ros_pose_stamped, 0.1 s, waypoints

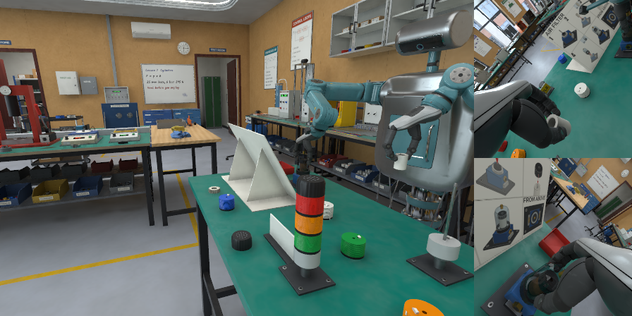R 494 -188 117, 0 1 -100, 9 -100 -1, 55, tips 14 12 124, 24 81 126, 6 81 126. L 448 220 225, 0 0 -100, -94 34 0, 22, tips 15 -29 124, 21 -63 125, 4 -67 125. Base. Camera 1084 731 398, -29 -92 -25, -95 31 -2
right_pose: {position: {x: 0.4943, y: -0.1880, z: 0.1169}, orientation: {x: -0.999, y: -0.047, z: 0.001, w: 0.003}}
right_gripper: {position: 0.0546}
right_thumb: {thumb_x: 0.0145, thumb_y: 0.0115, thumb_z: 0.1245}
right_index: {index_x: 0.0236, index_y: 0.0811, index_z: 0.1256}
right_middle: {middle_x: 0.0065, middle_y: 0.0810, middle_z: 0.1256}
left_pose: {position: {x: 0.4479, y: 0.2205, z: 0.2250}, orientation: {x: -0.575, y: 0.818, z: 0.001, w: 0.000}}
left_gripper: {position: 0.0215}
left_thumb: {thumb_x: 0.0153, thumb_y: -0.0287, thumb_z: 0.1237}
left_index: {index_x: 0.0212, index_y: -0.0633, index_z: 0.1249}
left_middle: {middle_x: 0.0042, middle_y: -0.0671, middle_z: 0.1253}
base: {forward: 0.0000, left: 0.0000, turn_left: 0.000}

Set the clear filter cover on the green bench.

right_pose: {position: {x: 0.4946, y: -0.1880, z: 0.1172}, orientation: {x: -1.000, y: 0.027, z: 0.002, w: -0.001}}
right_gripper: {position: 0.0366}
right_thumb: {thumb_x: 0.0155, thumb_y: 0.0125, thumb_z: 0.1245}
right_index: {index_x: 0.0236, index_y: 0.0831, index_z: 0.1256}
right_middle: {middle_x: 0.0065, middle_y: 0.0821, middle_z: 0.1256}
left_pose: {position: {x: 0.4483, y: 0.2201, z: 0.2242}, orientation: {x: -0.579, y: 0.815, z: -0.002, w: -0.001}}
left_gripper: {position: 0.0063}
left_thumb: {thumb_x: 0.0148, thumb_y: -0.0368, thumb_z: 0.1217}
left_index: {index_x: 0.0208, index_y: -0.0595, index_z: 0.1239}
left_middle: {middle_x: 0.0048, middle_y: -0.0620, middle_z: 0.1236}
base: {forward: -0.0001, left: -0.0002, turn_left: 0.000}
